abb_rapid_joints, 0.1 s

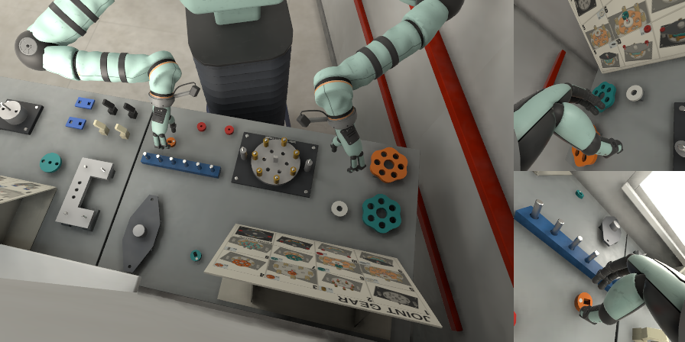R joints 52 68 -71 140 68 -118 152, 372 -240 41, 0 1 -100, 88 -47 0, 37, tips 12 14 104, 20 64 106, 6 64 106. L joints 84 59 -82 107 83 -101 134, 538 203 121, 0 0 -100, -87 -50 0, 51, tips 13 -7 105, 20 -71 106, 5 -71 105. Torso joints 270. Base. Camera 851 -31 924, -36 2 -93, 14 99 -3
T_ROB_R: MoveAbsJ [51.5,68.4,-70.9,139.7,67.6,-117.7,152.0], vmax, fine, tool0;
T_ROB_R: g_MoveTo 36.6;
T_ROB_R: Set_thumb [12.3,14.5,104.4];
T_ROB_R: Set_index [20.0,63.6,105.6];
T_ROB_R: Set_middle [5.7,63.9,105.6];
T_ROB_L: MoveAbsJ [84.2,58.5,-81.9,107.5,83.0,-100.8,134.0], vmax, fine, tool0;
T_ROB_L: g_MoveTo 50.7;
T_ROB_L: Set_thumb [12.8,-7.4,104.8];
T_ROB_L: Set_index [20.5,-70.6,105.5];
T_ROB_L: Set_middle [5.4,-70.9,105.1];
Set_torso [270.0];
Set_base [0.0,0.0,0.0];

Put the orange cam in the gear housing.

T_ROB_R: MoveAbsJ [50.3,68.3,-71.6,138.9,66.4,-118.0,153.0], vmax, fine, tool0;
T_ROB_R: g_MoveTo 36.9;
T_ROB_R: Set_thumb [12.4,14.3,104.4];
T_ROB_R: Set_index [20.0,63.7,105.6];
T_ROB_L: MoveAbsJ [84.2,58.5,-81.9,107.4,83.0,-100.8,134.0], vmax, fine, tool0;
T_ROB_L: g_MoveTo 50.6;
T_ROB_L: Set_thumb [12.8,-7.1,104.8];
T_ROB_L: Set_index [20.4,-70.8,105.5];
T_ROB_L: Set_middle [5.4,-71.1,105.1];
